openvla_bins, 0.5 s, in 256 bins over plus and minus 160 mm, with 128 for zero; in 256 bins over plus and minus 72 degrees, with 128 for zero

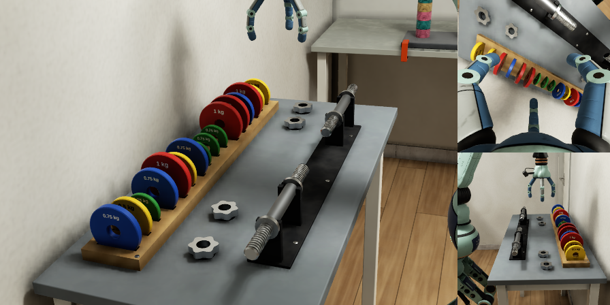R 121 -280 1422, 6 91 42, -36 41 -84, 117, tips 0 -68 147, 57 33 147, -57 33 147. Base. Camera 635, -6 -91 -42

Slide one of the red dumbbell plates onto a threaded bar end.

107 138 167 128 128 128 145 128 137 128 115 121 128 141 121 128 128 128 128
